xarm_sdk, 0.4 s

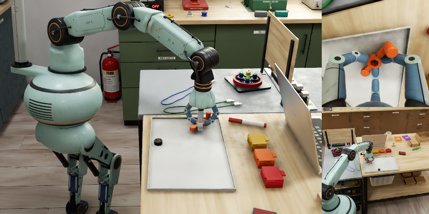R -201 -670 891, -1 0 -100, -27 -96 0, 26, tips 0 -24 132, 18 11 132, -15 9 132. Base. Camera -1341 -1021 1621, 80 36 -48, 40 -91 0
arm.set_servo_cartesian([-200.8, -670.1, 891.3, 180.0, 0.4, -15.4])
arm.set_gripper_position(154)
arm.move_thumb(0.0, -24.4, 132.4)
arm.move_index(18.0, 11.3, 132.1)
arm.move_middle(-14.6, 8.8, 131.7)
base.move(0.0, 0.0, 0.0)

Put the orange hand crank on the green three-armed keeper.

arm.set_servo_cartesian([-195.7, -649.6, 947.8, 179.9, 0.4, -24.5])
arm.set_gripper_position(66)
arm.move_thumb(0.0, -18.7, 129.7)
arm.move_index(12.1, 6.7, 128.4)
arm.move_middle(-10.2, 5.8, 128.9)
